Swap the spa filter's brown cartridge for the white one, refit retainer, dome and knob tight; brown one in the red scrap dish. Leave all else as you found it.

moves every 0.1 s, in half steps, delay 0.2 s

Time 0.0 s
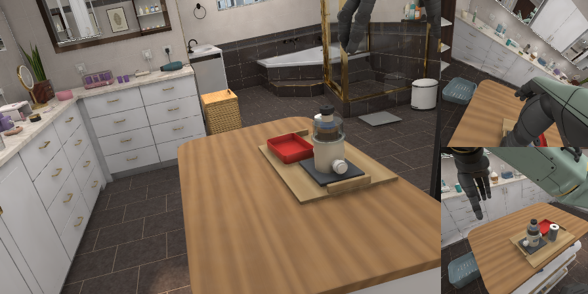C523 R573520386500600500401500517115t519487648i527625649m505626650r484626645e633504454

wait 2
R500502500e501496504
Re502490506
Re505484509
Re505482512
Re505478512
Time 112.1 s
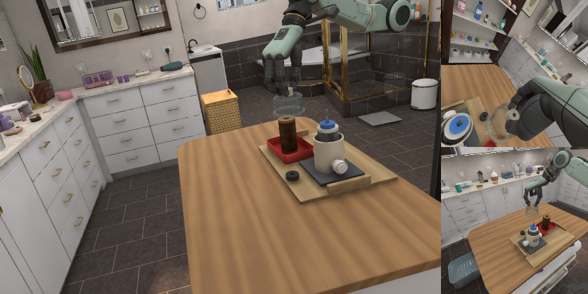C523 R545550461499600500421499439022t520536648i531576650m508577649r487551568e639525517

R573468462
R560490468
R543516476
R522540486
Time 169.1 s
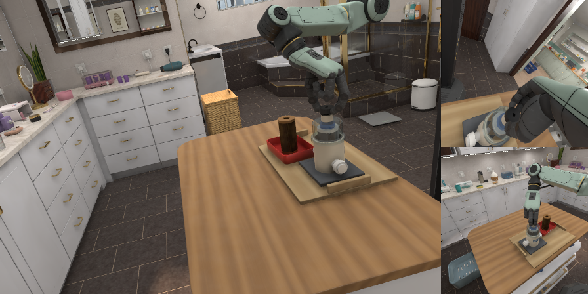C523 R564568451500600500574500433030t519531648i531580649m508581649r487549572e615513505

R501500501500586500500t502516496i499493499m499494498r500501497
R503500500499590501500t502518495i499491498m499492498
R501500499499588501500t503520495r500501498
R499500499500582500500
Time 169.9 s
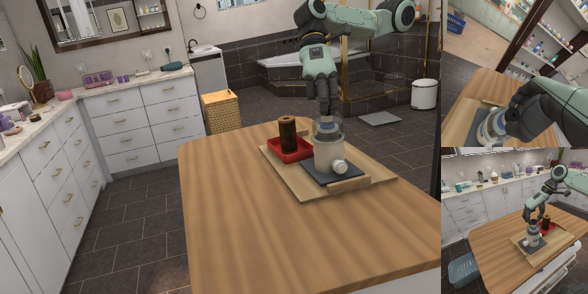C523 R564568451501600500466500406029t518532648i531580650m508580649r487551568e644527519

R497500500500562500500t505519495i498492498m500492497
R497500500501560501500t506520495i498491498m499491497
R497500500500548503500t507520495
R497500500499532501500t508520495
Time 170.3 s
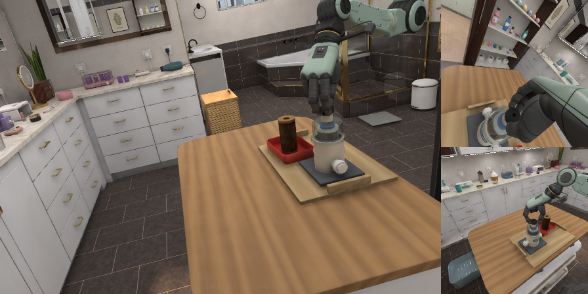C523 R564568451501600500427500431029t516532648i531579650m509581649r487551568e653528521

R499500501500500500500t510520495
hold
Rt511520495
hold
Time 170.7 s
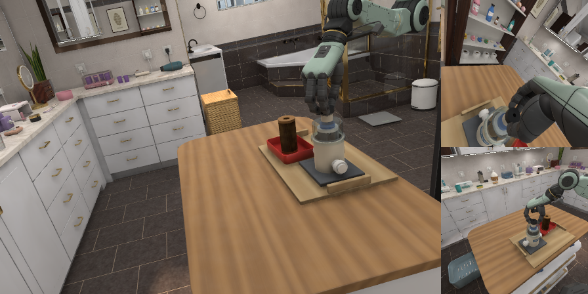C523 R564568451500600499422499437029t515532648i531579650m508581649r487551568e654529522

hold
R499500501500504500500t511521495
R496500501501518499500
R494502502501534499500
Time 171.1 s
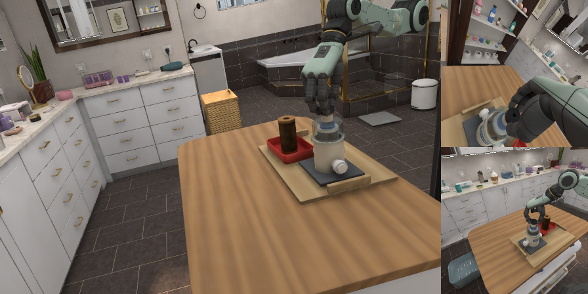C523 R564568451500600499422499437029t516532648i531579650m508581649r487551568e654529522

R496502501501540499500t512521494
R500502500500538500500t509516496i498493498m500495498
R500502497500524500500t503505499i499497499m500499500
R500500497t500499500i500499500m500502501
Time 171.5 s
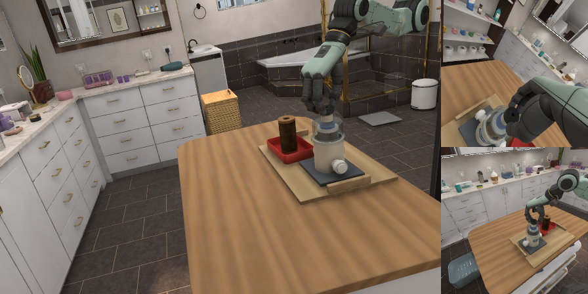C523 R563568452500600500409500459028t516532648i531580650m507578648r487551568e655529521

Ri500501500m500503501
Rt502500500
Rt502500500i500501500m500503500
Rt502498500i500503500m500504500
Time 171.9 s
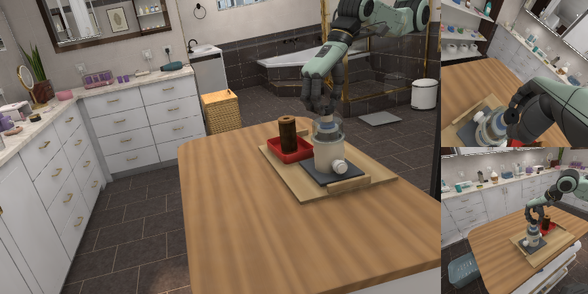C523 R563568451500600500407500463033t514529648i531581650m507581650r487551568e655529521

Rt503494500i500508500m500507500r500499503
Rt504490500i500510500m500510500r500498507
Rt503492500i500509500m501509500r500497508
Rm501505500r500498508
Rt501499500i499502500
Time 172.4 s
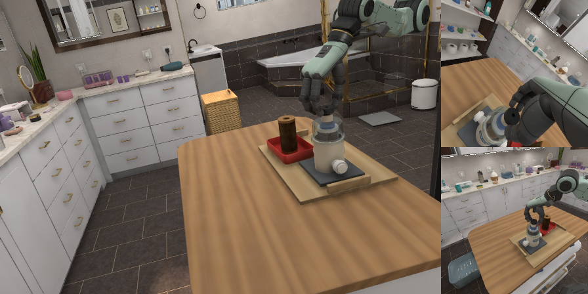C523 R563568451500600500407500463049t518522649i531589650m508590649r487550572e654529521

Rr500500503
Rr500500502
R500496500t500499500i500501500m500501500
R500484500500498500500t500495500i500505500m500505500
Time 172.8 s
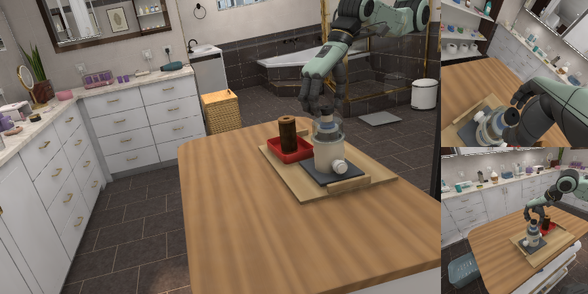C523 R563568451500600500407500463055t519519649i530593650m508593650r487548579e654529521

R500468500500494500500t500492500i500508500m500508500
R504446504500488500500t500490500i500511500m500510500
R511430509500484500500t500489500i500511500m500511500
R523428517501482499500t500488500i500511500m500511500
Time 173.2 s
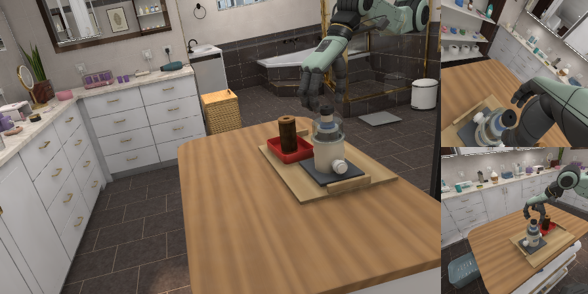C523 R564561452500600500409500458069t519512649i530600650m508600650r487548580e654528520

R537436526501480499500t500490500i500510500m500510500
R546446537500480500500
R549456537500482500500
R539470529500486497500
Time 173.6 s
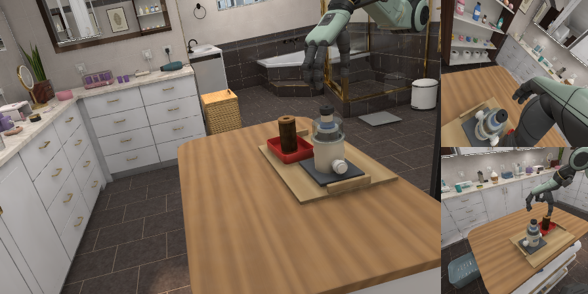C523 R571546457499600500416499446094t519500649i531613650m509613650r487548580e656529523

R527484521500490497500
R512494511
hold
R500500500501500499500
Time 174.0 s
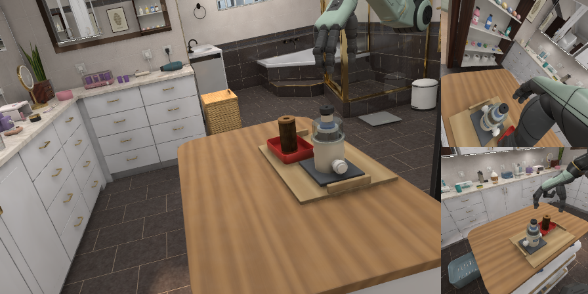C523 R577542462500600499421499439096t519499649i531614650m509613650r487548580e659529526

hold
hold
hold
hold
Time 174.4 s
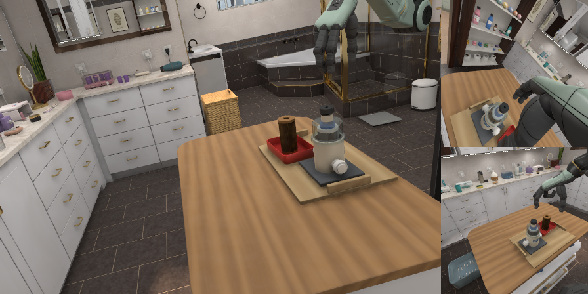C523 R577542462500600500421500439096t519499649i531614650m509613650r487548580e659529525

hold
hold
hold
hold
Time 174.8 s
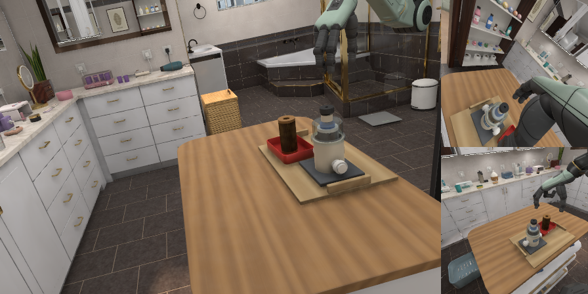C523 R577542462500600500421500439096t519499649i531614650m509613650r487548580e659529525

hold
hold
hold
hold
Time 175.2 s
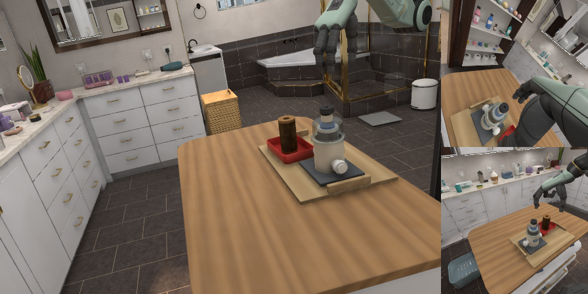C523 R577542462500600500421500439096t519499649i531614650m509613650r487548580e659529525

done
